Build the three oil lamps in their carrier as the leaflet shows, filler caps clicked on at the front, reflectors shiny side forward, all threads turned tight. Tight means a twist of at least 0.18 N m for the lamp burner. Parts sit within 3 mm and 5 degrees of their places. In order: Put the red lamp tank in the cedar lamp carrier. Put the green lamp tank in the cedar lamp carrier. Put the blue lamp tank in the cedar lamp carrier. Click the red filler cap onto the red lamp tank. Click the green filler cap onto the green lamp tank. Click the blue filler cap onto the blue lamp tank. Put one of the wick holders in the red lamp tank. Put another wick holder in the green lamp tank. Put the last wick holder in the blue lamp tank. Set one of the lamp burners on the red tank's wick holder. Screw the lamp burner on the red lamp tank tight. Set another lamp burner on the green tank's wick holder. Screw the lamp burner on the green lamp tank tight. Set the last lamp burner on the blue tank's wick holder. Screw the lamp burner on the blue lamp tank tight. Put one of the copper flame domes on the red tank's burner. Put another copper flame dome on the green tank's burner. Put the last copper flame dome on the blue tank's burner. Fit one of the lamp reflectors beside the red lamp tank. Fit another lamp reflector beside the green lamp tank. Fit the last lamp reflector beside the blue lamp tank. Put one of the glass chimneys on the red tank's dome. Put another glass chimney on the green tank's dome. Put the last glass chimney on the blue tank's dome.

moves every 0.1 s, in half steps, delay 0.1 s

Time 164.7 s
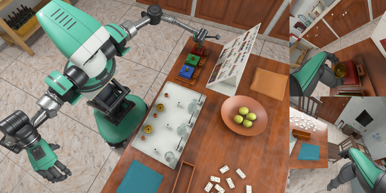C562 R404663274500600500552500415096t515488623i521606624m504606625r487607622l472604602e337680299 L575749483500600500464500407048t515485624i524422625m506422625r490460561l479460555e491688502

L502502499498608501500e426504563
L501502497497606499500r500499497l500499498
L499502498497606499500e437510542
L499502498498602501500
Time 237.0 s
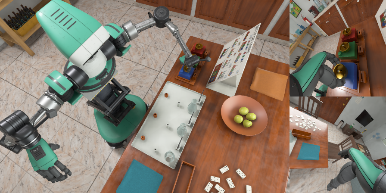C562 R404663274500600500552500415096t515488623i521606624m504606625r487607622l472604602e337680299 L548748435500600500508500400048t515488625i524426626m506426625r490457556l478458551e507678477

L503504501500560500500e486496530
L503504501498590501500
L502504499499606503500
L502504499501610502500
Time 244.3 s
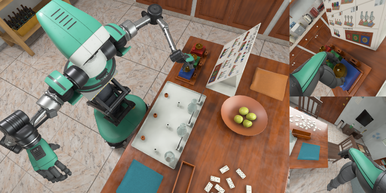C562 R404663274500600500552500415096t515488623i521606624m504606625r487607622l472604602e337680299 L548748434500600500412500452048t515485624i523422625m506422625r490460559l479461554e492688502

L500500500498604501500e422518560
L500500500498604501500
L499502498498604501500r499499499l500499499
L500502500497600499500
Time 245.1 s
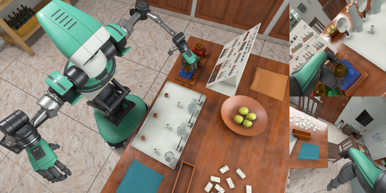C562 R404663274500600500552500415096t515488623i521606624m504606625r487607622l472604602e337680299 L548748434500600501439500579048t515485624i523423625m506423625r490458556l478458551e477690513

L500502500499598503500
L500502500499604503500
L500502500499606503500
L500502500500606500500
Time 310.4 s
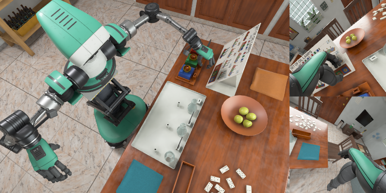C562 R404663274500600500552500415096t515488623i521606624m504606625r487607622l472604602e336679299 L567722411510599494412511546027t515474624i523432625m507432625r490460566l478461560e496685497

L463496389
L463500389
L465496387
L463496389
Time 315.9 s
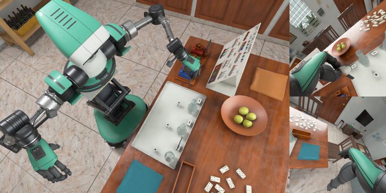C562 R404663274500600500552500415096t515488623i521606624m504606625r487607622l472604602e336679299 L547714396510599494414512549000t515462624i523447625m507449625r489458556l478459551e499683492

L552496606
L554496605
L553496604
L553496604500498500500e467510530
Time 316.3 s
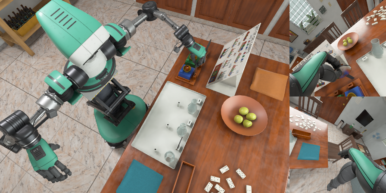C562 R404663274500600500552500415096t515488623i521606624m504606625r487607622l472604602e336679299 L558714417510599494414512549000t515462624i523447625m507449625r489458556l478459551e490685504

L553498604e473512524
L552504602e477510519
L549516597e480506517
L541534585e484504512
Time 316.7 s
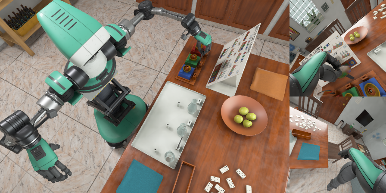C562 R404663274500600500552500415096t515488623i521606624m504606625r487607622l472604602e337679299 L571714440510599494413512548000t515462624i523447625m507449625r489458556l478459551e482687510

L525546555e489506509
L513548525
L503532505
hold
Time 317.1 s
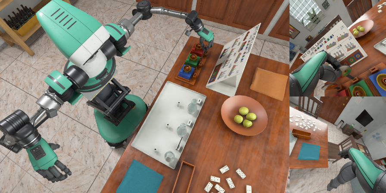C562 R404663274500600500552500415096t515488623i521606624m504606625r487607622l472604602e336679299 L576722450510599494413512549000t515462624i523447626m507449625r489458556l478459551e481688511

hold
L498498501
hold
hold
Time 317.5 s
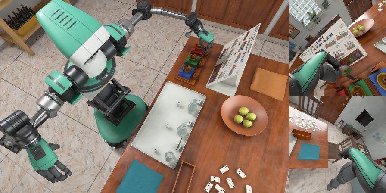C562 R404663274500600500552500415096t515488623i521606624m504606625r487607622l472604602e336679299 L576723450510599494413512548000t515462624i523447626m507449625r489458556l478459551e480688511

hold
hold
L500502500500508500500
L501506502499514498500
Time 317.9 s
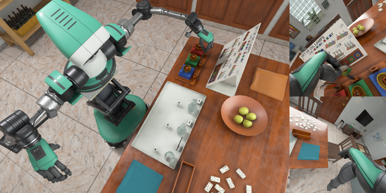C562 R404663274500600500552500415096t515488623i521606624m504606625r487607622l472604602e336679299 L576724450510599494413512549000t515462624i523447626m507449625r489458556l478459551e480688511

L501510502499514498500
L499510503498508501500
L498508501498504501500
hold
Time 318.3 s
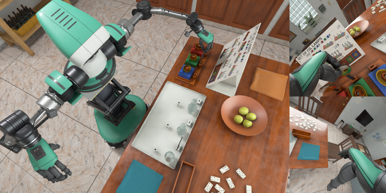C562 R404663274500600500552500415096t515488623i521606624m504606625r487607622l472604602e336679299 L576725450510599492418512555000t515462624i523447626m507449625r489458556l478459551e480688511

hold
hold
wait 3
L500502500
L500508500
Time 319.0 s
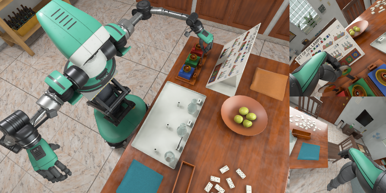C562 R404663274500600500552500415096t515488623i521606624m504606625r487607622l472604602e336679299 L576726450510599492418513556000t515462624i523447626m507449625r489458556l478459551e480688511

L500514500
L500516500
hold
hold
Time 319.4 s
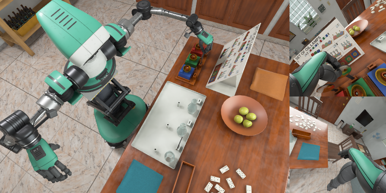C562 R404663274500600500552500415096t515488623i521606624m504606625r487607622l472604602e336679299 L576728450510599492418513556000t515462624i523447626m507449625r489458556l478459551e480688511

hold
L500508500
L500518500
L498524501
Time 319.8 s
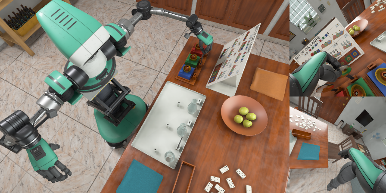C562 R404663274500600500552500415096t515488623i521606624m504606625r487607622l472604602e336679299 L576730450510599492418513556000t515462624i523447626m507449625r489458556l478459551e480688511

L498522501
L500518500
L500514500
L500508500
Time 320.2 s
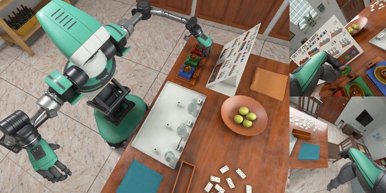C562 R404663274500600500552500415096t515488623i521606624m504606625r487607622l472604602e336679299 L576734450510599492418513556000t515462624i523447626m507449625r489458556l478459551e480688511

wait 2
Lt500495498i500502499m499503498
L500500500t500501500i500501500m500501500
L500496500i500499500m500499500
L500492500t500501500i500498500m500498500
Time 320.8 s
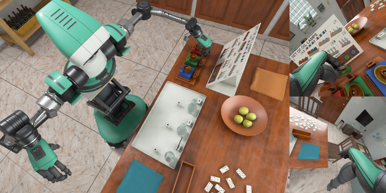C562 R404663274500600500552500415096t515488623i521606624m504606625r487607622l472604602e336679299 L576735450510599492418513556000t515463624i524447626m507449626r489458556l478459551e480688511

L498478497t500501500i500497500m500497500
L493462488t500502500i500497500m500497500
L475460459t500508500i500491500m500489500r500500503l500500502
L455468432t500512500i500488500m500486500r500501504l500501503
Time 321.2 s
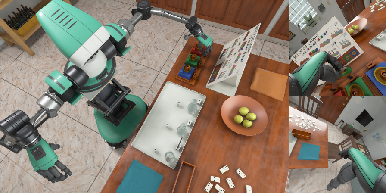C562 R404663274500600500552500415096t515488623i521606624m504606625r487607622l472604602e336679299 L575730449510599492418513555006t515465624i524444626m507445626r489458556l478459551e480688512

L443480408502498499500t500509500r500502507l501502506
L440488401t500504500m499494500
L441494395501498502500r500500504l500500503
L444494396r500500502l500500502
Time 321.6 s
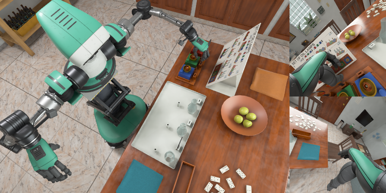C562 R404663274500600500552500415096t515488623i521606624m504606625r487607622l472604602e336679299 L563726430511599493417513555027t515475624i524433626m507432625r490460563l479461557e483687510

L449494393r500500502
L454494392500498500500
L459496389r500500502l501500501
L460496388500498500500e564488436
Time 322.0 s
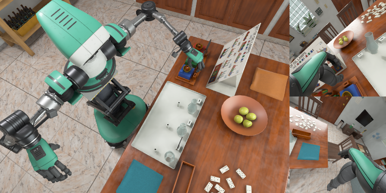C562 R404663274500600500552500415096t515488623i521606624m504606625r487607622l472604602e336679299 L554725411510599493417512554028t515475624i524433626m506432625r490460565l478461558e490686504

L464494386500498500500e561482429
L467492386
L468496385500498500500
L468496385
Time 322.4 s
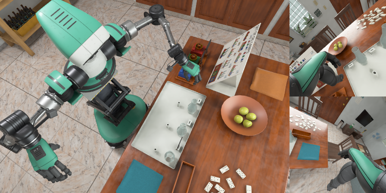C562 R404663274500600500552500415096t515488623i521606624m504606625r487607622l472604602e336679299 L545724386510599494416512553028t515475624i524432626m506432625r490460566l479461559e505683483

L471494386500498500500e542484398
L471494386e534482392
L471492386499498498500e525486390
L470494384499498498500e516490386
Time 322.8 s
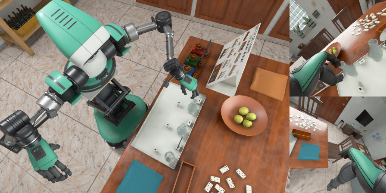C562 R404663274500600500552500415096t515488623i521606624m504606625r487607622l472604602e336679299 L538723362510599494415511551028t515475624i524432626m506432625r490460566l479461559e512680461

L471496386e507492387
L471492386500498500500e498494383
L469494387e488494383
L471494386499498498500e478494386
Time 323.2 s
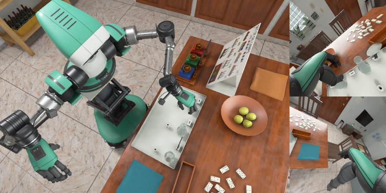C562 R404663274500600500552500415096t515488623i521606624m504606625r487607622l472604602e337679299 L532722339510599495414511550028t515475624i524432626m506432625r490460566l479461559e511678436

L471494386e468496385
L472498388499498498500e459502389
L473506392e450506390
L476514404
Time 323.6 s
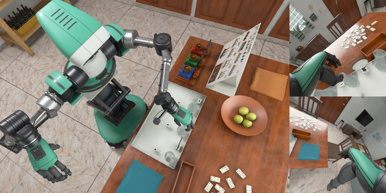C562 R404663274500600500552500415096t515488623i521606624m504606625r487607622l472604602e337679299 L526721318510599495414511549028t515475624i524432626m506432625r490460566l479461559e505678419

L484526437
L494534471
L502524492
hold
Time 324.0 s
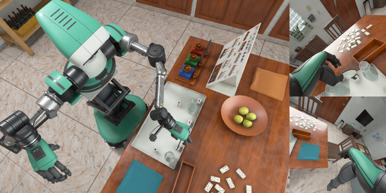C562 R404663274500600500552500415096t515488623i521606624m504606625r487607622l472604602e336679299 L522727304510599495413511549028t515475624i524432626m506432625r490460566l479461559e497682405

hold
hold
L500500500500498500500
hold
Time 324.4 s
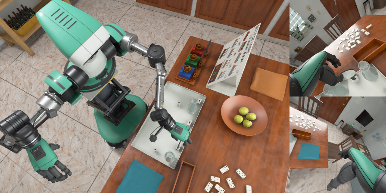C562 R404663274500600500552500415096t515488623i521606624m504606625r487607622l472604602e336679299 L522727304510599494414512549028t515475624i524432626m506432625r490460566l479461559e497682405

hold
hold
L501516502t500495500i500506500m500505500
L501534502
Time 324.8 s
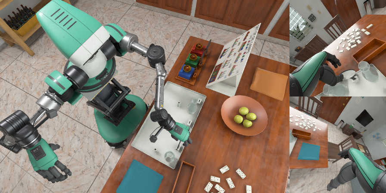C562 R404663274500600500552500415096t515488623i521606624m504606625r487607622l472604602e336679299 L522728304510599495413512548027t515475624i524433626m506432625r490460566l479461559e497682404

L501546502i500506500m500505500
L500542500t500496500i500506500m500506500
L500530500i500506500m500505500
L498518501t500496500i500506500m500506500
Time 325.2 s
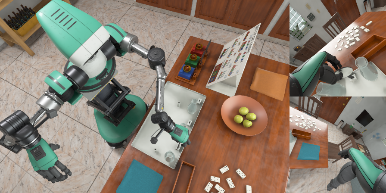C562 R404663274500600500552500415096t515488623i521606624m504606625r487607622l472604602e336679299 L523736304510599495413511548014t515469624i524441626m506439626r490460566l479461559e497685404

Lt500496500i500506500m500506500
L498502501t500496500i500506499m500506499
L500500500t500496500m500506499
Lt500496500m500504500
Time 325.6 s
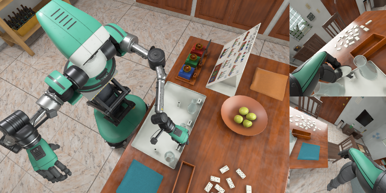C562 R404663274500600500552500415096t515488623i521606624m504606625r487607622l472604602e336679299 L523738304510599495413512548001t515464624i524449625m506447625r490460566l479461559e497687404

Lt500499500m501500500
Lt500495498i499503499m500501499r500500499
Lt501490496i498505498m499503497r500500497l500500497
Lt501489496m499505497
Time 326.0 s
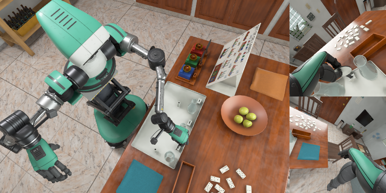C562 R404663274500600500552500415096t515488623i521606624m504606625r487607622l472604602e336679299 L523738304510599495413512548000t515463624i524449625m507447625r490460566l479461559e497687404

Li498506498r500500497l501500497
Lr500500497l501499498
Ll501499498
L500496500r500500497l500500498
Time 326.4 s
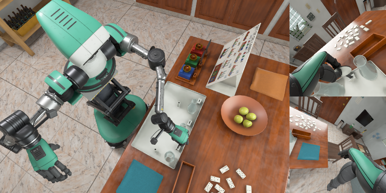C562 R404663274500600500552500415096t515488623i521606624m504606625r487607622l472604602e336679299 L523738304510599495413512548000t515462624i523449625m506448625r490460561l479460555e497687404

L500490500i499505498l500500498
L500470500r500499497l500500498e500480500
L499448503
L497424511r500499498l500499498
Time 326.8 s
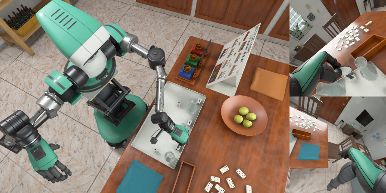C562 R404663274500600500552500415096t515488623i521606624m504606625r487607622l472604602e336679299 L523732304510599494413512548000t515462624i523449625m506448625r490459558l479460553e497684404

L490412525
L478422556r500499498
L469448586e542464578
L467474606
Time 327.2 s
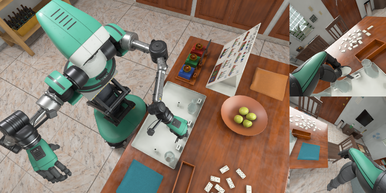C562 R404663274500600500552500415096t515488623i521606624m504606625r487607622l472604602e336679299 L519718314511599494413512548000t515462624i523449625m506448625r490458556l478459551e503676414

L470490613
L482500618
L494500619e527496611
L510500621
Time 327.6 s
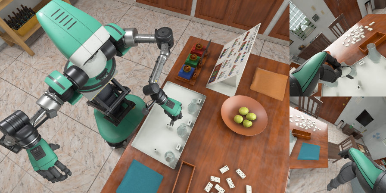C562 R404663274500600500552500415096t515488623i521606624m504606625r487607622l472604602e336679299 L515717338511599494413513548000t515462624i523449625m506448625r490458556l478459551e511675436

L520500619
L533502616
L542502613
L552500609e481510616
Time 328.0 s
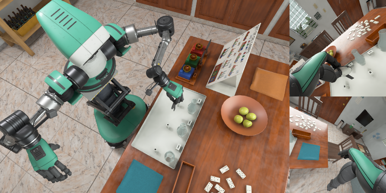C562 R404663274500600500552500415096t515488623i521606624m504606625r487607622l472604602e336679299 L522717361511599494413513548000t515462624i523449625m506448625r490458556l478459551e512677460

L557500606e472510610
L560498604e465514602
L562500603501500502500e458516599
L562500603e455518590
